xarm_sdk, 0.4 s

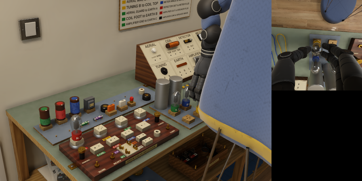R 454 -311 101, 0 0 -100, 0 100 0, 31, tips 0 -29 176, 15 25 178, -15 24 178. Base. Camera -166 665 670, 65 -62 -44, -68 -73 4
arm.set_servo_cartesian([454.3, -311.0, 101.2, -179.8, 0.1, -179.8])
arm.set_gripper_position(175)
arm.move_thumb(0.0, -29.2, 176.3)
arm.move_index(15.2, 25.0, 177.8)
arm.move_middle(-15.2, 24.4, 177.8)
base.move(0.0, 0.0, 0.0)

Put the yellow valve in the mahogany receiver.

arm.set_servo_cartesian([454.1, -311.2, 112.7, -179.8, 0.1, -179.8])
arm.set_gripper_position(91)
arm.move_thumb(0.0, -21.2, 174.3)
arm.move_index(15.2, 18.1, 176.0)
arm.move_middle(-15.2, 18.6, 175.9)
